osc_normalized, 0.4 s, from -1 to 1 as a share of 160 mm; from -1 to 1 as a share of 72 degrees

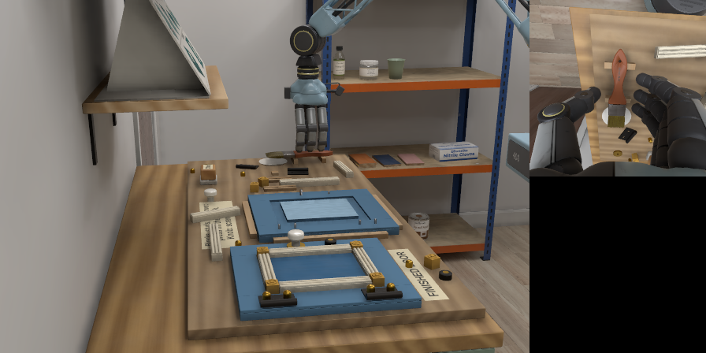R 615 -423 78, 0 0 -100, -11 99 0, 57, tips 0 -42 176, 30 39 178, 0 39 178, -30 39 178. Base. Camera 743 1292 507, 0 -95 -30, -100 1 -1

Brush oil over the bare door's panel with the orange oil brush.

[-0.002, 0.005, -0.033, 0.000, 0.000, 0.000, 0.34, 0.000, 0.032, 0.000, 0.000, -0.027, 0.000, 0.000, -0.027, 0.000, 0.000, -0.027, 0.000, 0.000, 0.000, 0.000]
